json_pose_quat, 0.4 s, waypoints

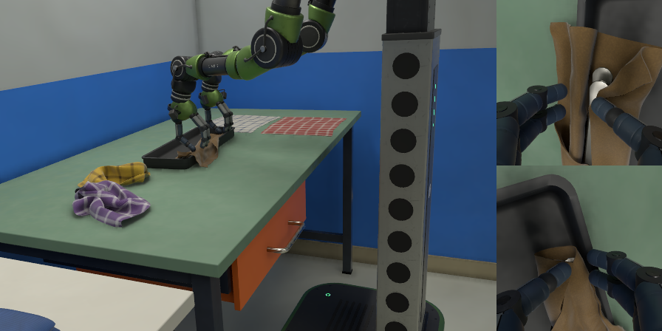R 541 -149 845, -35 3 -94, -93 9 35, 16, tips 0 -17 145, 12 16 147, -12 16 147. L 498 100 851, -36 -3 -93, 93 8 -36, 24, tips 0 21 145, 12 -20 147, -12 -20 146. Base. Camera -269 1350 1204, 41 -87 -28, -91 -42 -5
{"right": {"position": [0.541, -0.149, 0.845], "rotation": [0.120, 0.663, -0.727, -0.131], "gripper": 0.016, "thumb": [0.000, -0.017, 0.145], "index": [0.012, 0.016, 0.147], "middle": [-0.012, 0.016, 0.147]}, "left": {"position": [0.498, 0.100, 0.851], "rotation": [0.126, -0.664, -0.725, 0.134], "gripper": 0.024, "thumb": [0.000, 0.021, 0.145], "index": [0.012, -0.020, 0.147], "middle": [-0.012, -0.020, 0.146]}, "base": [0.000, 0.000, 0.000]}

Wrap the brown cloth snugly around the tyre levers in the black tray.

{"right": {"position": [0.542, -0.149, 0.852], "gripper": 0.029, "thumb": [0.000, -0.025, 0.146], "index": [0.012, 0.021, 0.147], "middle": [-0.012, 0.021, 0.147]}, "left": {"position": [0.500, 0.103, 0.859], "rotation": [0.126, -0.659, -0.729, 0.135], "gripper": 0.065, "thumb": [0.000, 0.042, 0.146], "index": [0.012, -0.041, 0.147], "middle": [-0.012, -0.041, 0.146]}}
